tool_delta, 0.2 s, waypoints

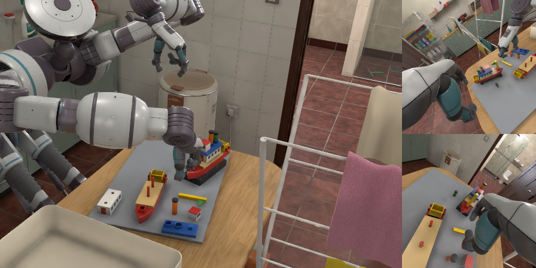R 7 779 1177, 0 100 0, 41 0 91, 16, tips 24 33 133, 25 84 135, 8 54 93. L -71 582 1526, 0 100 -1, -90 1 43, 40, tips 21 -17 145, 22 -100 147, 9 -54 93. Camera 891, 3 48 88, 100 -7 0

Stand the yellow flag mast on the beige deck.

R491518537500500486500t500500500i500500500m500500500 L494502504499498501499t500500500i500500499m500500500
